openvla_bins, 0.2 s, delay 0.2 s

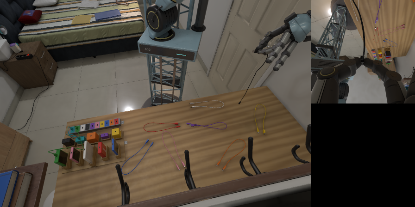R 503 -258 702, -55 42 72, -16 80 -58, 2, tips 0 -15 175, 30 125 157, 0 10 177, -30 126 155. Camera 1016, -4 -58 -81

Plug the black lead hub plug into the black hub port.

97 113 108 135 132 125 0 128 128 128 128 128 128 128 128 128 128 128 128
